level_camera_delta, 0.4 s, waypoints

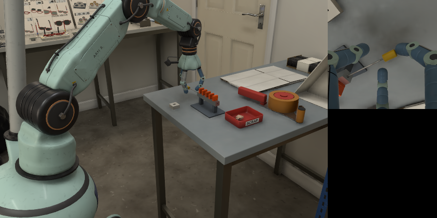R 91 471 1164, 0 100 0, 52 0 85, 45, tips 0 -31 146, 27 15 146, -26 16 147. Camera 522, -2 44 90, 100 4 0

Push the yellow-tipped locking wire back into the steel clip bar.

R517498469500500500499t500500500i500500500m500500500
